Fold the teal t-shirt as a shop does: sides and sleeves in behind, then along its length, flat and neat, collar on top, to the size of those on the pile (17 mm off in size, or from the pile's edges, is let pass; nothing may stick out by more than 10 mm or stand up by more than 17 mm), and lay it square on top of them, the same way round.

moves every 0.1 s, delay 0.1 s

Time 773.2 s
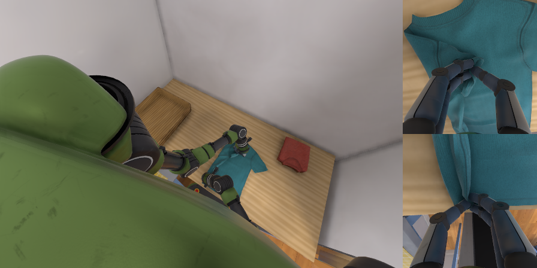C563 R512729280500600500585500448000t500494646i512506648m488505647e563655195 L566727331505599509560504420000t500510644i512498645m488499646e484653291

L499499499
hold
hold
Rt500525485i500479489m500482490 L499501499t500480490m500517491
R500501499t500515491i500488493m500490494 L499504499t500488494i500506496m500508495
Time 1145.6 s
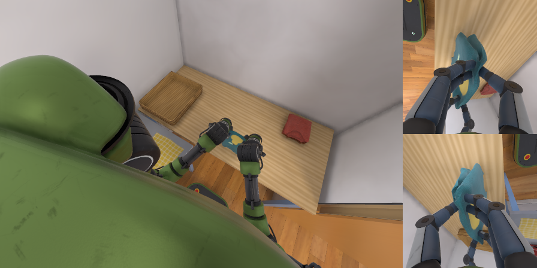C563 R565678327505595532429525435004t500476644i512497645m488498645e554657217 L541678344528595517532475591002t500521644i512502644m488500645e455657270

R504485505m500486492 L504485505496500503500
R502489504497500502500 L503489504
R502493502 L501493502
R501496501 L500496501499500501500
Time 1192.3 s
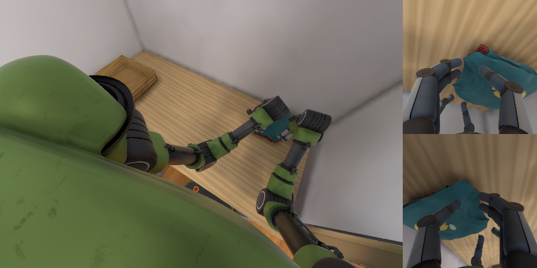C563 R608662330491599505431498428030t500476646i512523647m488523647e569650247 L579662343509599496521502598030t500524646i512477647m488477647e501646295

R497518496 L498518496
R499515498 L499515498
R499509499 L499510499
R499505499
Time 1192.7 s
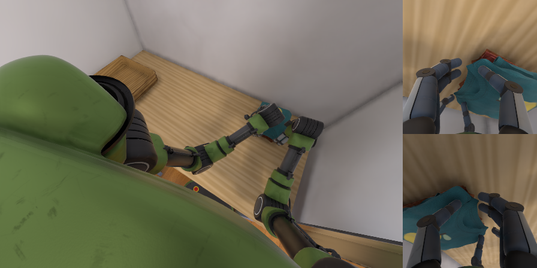C563 R607669328491599505431498428030t500476646i512523647m488523647e567652243 L578669341509599495521503598030t500524646i512477647m488477647e498648293

hold
R499502499 L499501500
hold
Rt500501500
hold
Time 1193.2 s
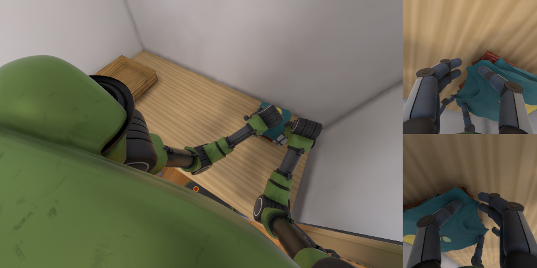C563 R607670329491599506431498428030t500476645i512523647m488523647e567652242 L578670342509599496521502598030t500524645i512477647m488477647e498648293

hold
R499502499499500501500
R498502499 L498501500
R498502500
R497502500 L497501501499500500500
R496502500 L496501501
R495502501498500501500 L495501501
L495501501t500500501
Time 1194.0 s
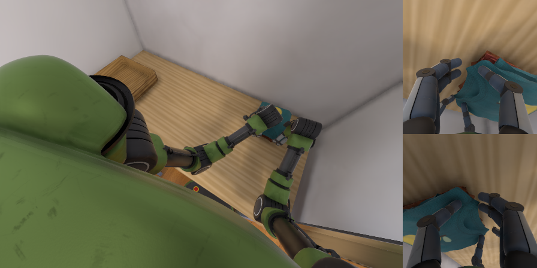C563 R607670329491599506431498428030t500476645i512523647m488523647e567652243 L578670342509599495521503598030t500524645i512477647m488477647e497648293

R496502501 L495501501
R496502501499499501500t500499500 L496501501
L497501501
Rt500499501 Lt500502500
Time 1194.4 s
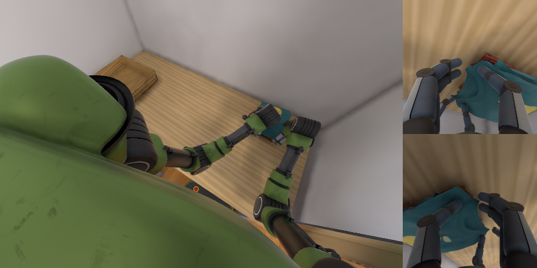C563 R606670329491599504431497428029t500477645i512523647m488523647e567652244 L577670342510599495521503598029t500523646i512477647m488477647e497649293

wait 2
Rt500498501 L498501500
R497502500
L497501501t500503501
R496502501 L496502502500499500500
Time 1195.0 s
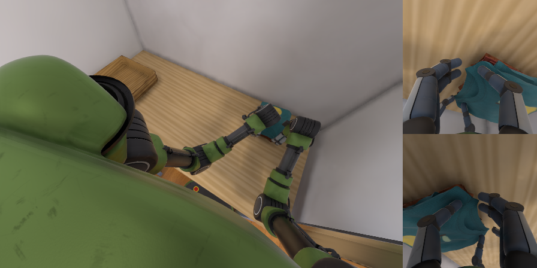C563 R606670330490599504431497428029t500476645i512523647m488523647e567652244 L576670343509599495521503598029t500523645i512477647m488477647e496649293

R495502501500500500500 L495502502
hold
hold
R498501501 L497501501
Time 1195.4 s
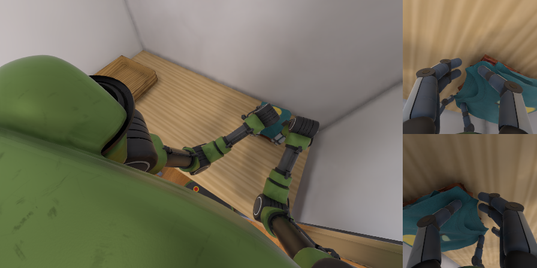C563 R605670330491599505431497428030t500476646i512523647m488523647e566652244 L576670343510599495520503598029t500523645i512477647m488477647e496649293

R498500501 L498500501
R498497500 L498497501t500503501
R498492500 L498492500
R501487500 L498487502
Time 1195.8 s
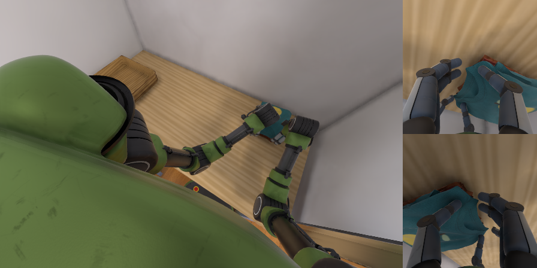C563 R605670330491599505431497428030t500475646i512523647m488523647e566652244 L575670343510599495520503598031t500525646i512477647m488477647e496649293

R505484501500500501500 L498484505499499499500t500501500
R511485502501501502500t500501499 L497485509t500499499
R516488504501501503500 L495488514498499497500t500498499
R520491505502502504500 L493491517498499497500
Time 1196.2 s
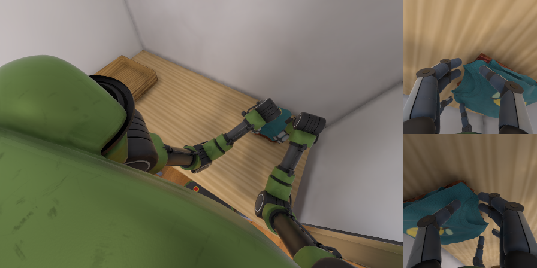C563 R607665330489599505430496428030t500476646i512523647m488523647e568651246 L575665345510599494519504598031t500525646i512477647m488477647e497648294

R522493505502502504500 L493493519497498496500
R523493505502502504500 L493493520498498496500
R523494505502502504500 L493493520498498496500
R522493506502502504500 L493493520498498496500
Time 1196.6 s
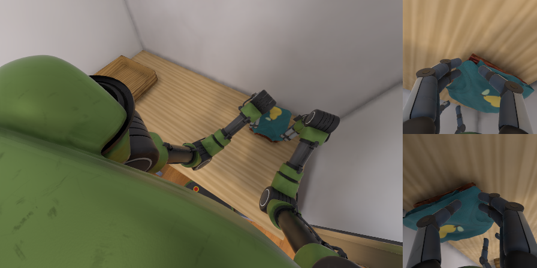C563 R615662332484598507429494430030t500476645i512523647m488523647e573648249 L573663352515598491518506598030t500524645i512477647m488477647e497647297

R522494505502502504500 L492493520498498496500
R522493505502502504500 L493494520498498496500
R522494505502502504500 L493494519498498496500
R521494505502501504500 L493494518498498496500
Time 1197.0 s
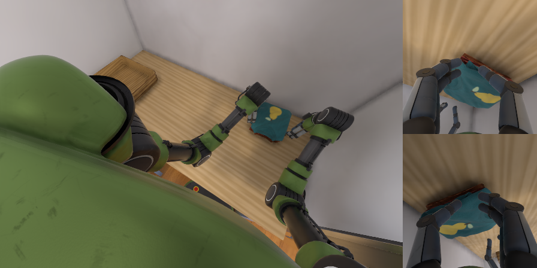C563 R622660334479597510428492431030t500476645i512523647m488523647e578645252 L570661359520597489516508598030t500524645i512477647m488477647e496647301

R519495504502501503500 L494494516498499497500
R515495503501501502500 L495495513498499497500
R509497502501501501500 L497496508
L497498504
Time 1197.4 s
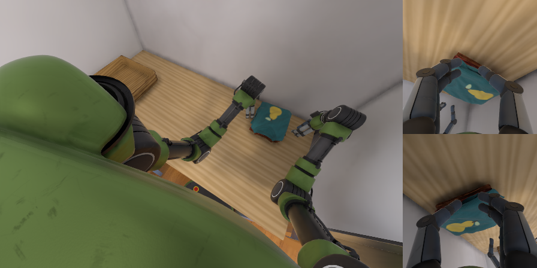C563 R629659336476596512427490432030t500476645i512523647m488523647e583642255 L569659364524596487514510598030t500524645i512477647m488477647e496646304

hold
R500499499
hold
hold
hold
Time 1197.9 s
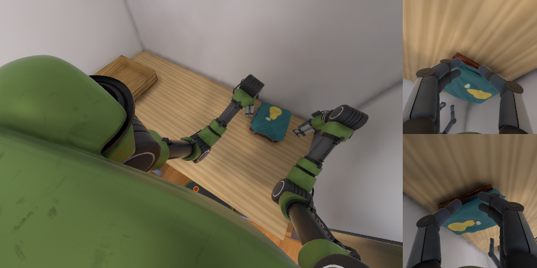C563 R630659336476596512427490432030t500476645i512523647m488523647e584642255 L568659365524596487514510598030t500524645i512477647m488477647e496645305

R499500500 L500500499
R499501499 L500501499
R499504499 L499504499
R499507498 L499508500
R500510498 L499511500
R500512498 L500513501501500500500
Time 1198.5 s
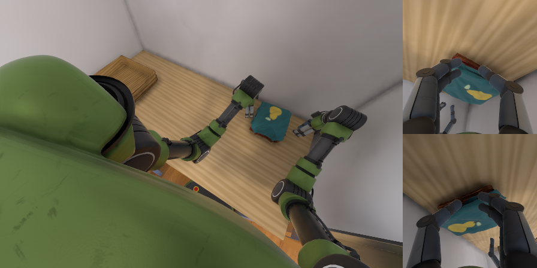C563 R630661336476596512427490432030t500476645i512523647m488523647e584643254 L569661365524596487514510598030t500524645i512477647m488477647e495646305

R500513498 L499515500
R500514498 L499515500
R500514497 L499515500
R500515498 L500515500
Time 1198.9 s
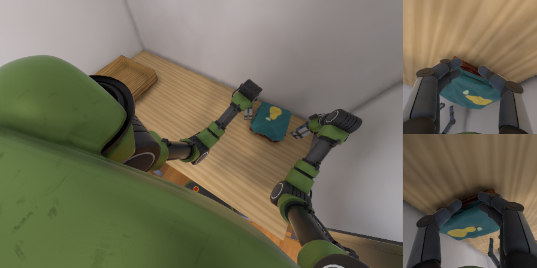C563 R630665336475596512427490432030t500476645i512523647m488523647e583643253 L569665365524596487514509599030t500524645i512477647m488477647e494647303

R499515499 L500515500
R498514500 L501514499
R496511501 L503511497
R493508502 L506508495
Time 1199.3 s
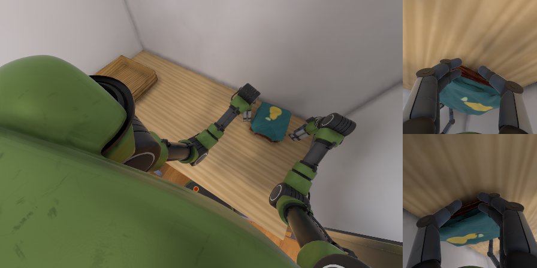C563 R630670335475596512427490432030t500476645i512523647m488523647e582645252 L569671366524596487514509599030t500524645i512477647m488477647e493648302

R490504504 L509504494
R489501505 L512501493
R489500505 L511500493
R490499504 L510499494
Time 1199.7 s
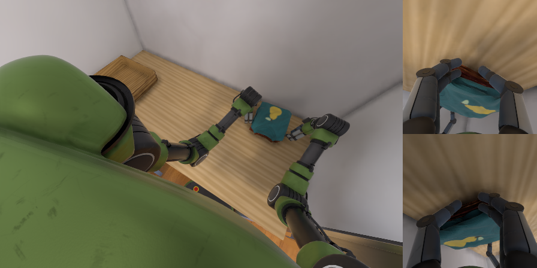C563 R627673337476596512427490432030t500476645i512523647m488523647e580645251 L572673364524596487514509599030t500524645i512477647m488477647e494647302

R492499503 L507499495
hold
Rm500502500
R499501500
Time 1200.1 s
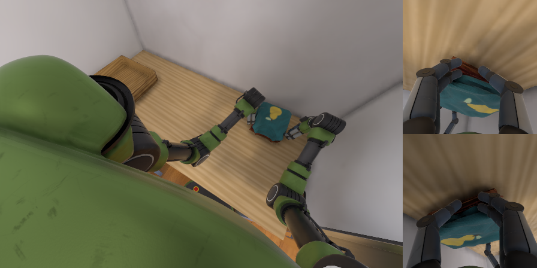C563 R625672338476596512427490432029t500476645i512523647m488521647e580645252 L575673362524596487514509599029t500524645i512477647m488479646e495647302

hold
Rm500502500
Lm500497501
Rm500502500
Rm500502501
hold
Rm500502501
Rm500502501
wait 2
R501500498 L497499501
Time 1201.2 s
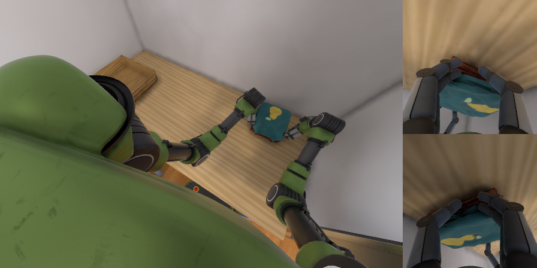C563 R625672338475596512427490432030t500476645i512523647m488523646e579645252 L575673362524596487514509599030t500524645i512477647m488477647e495647301

R504500497 L494499503
R508500495 L490500505
R511500495 L489500507500501499500m500501500
R512499496501500500500 L490499509
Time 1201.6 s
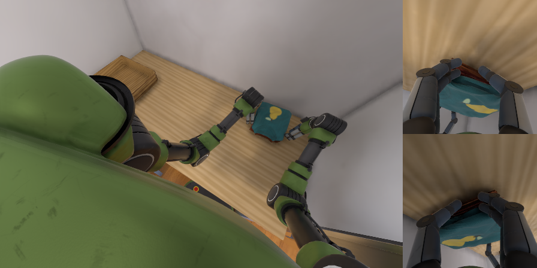C563 R627673337475596512427490432030t500476645i512523647m488524647e580645252 L573673364524596487514509599031t500524645i512477647m488476647e494647302

R510498500m500499500 L495499511
R507499505 L501499513
R506499509 L506500515
R505499510 L508499516
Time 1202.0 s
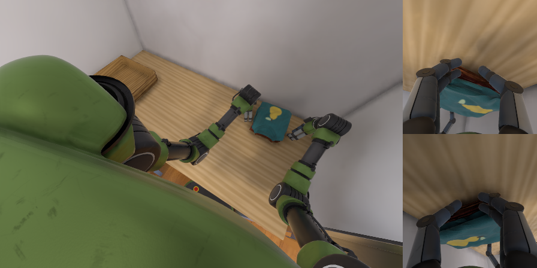C563 R630673338475596513427490432030t500476645i512523647m488524647e582644252 L572673368525596487515509598030t500524645i512477647m488477647e494647303

R505499510 L508500516
R504499510 L508499514
R502499510 L509499511
R498499510 L510498507
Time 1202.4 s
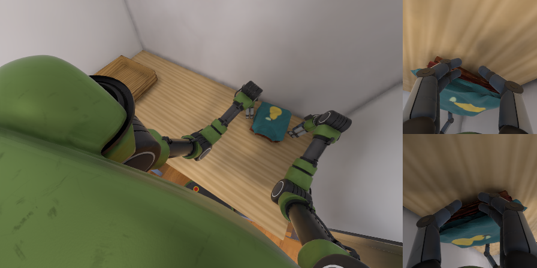C563 R632673341475596513427490432030t500476645i512523647m488524647e584642255 L575673373525596487515510598030t500524645i512477647m488477647e497644307

R493499509 L511499502
R491499508 L511499497
R491499506 L509499496
R494499503
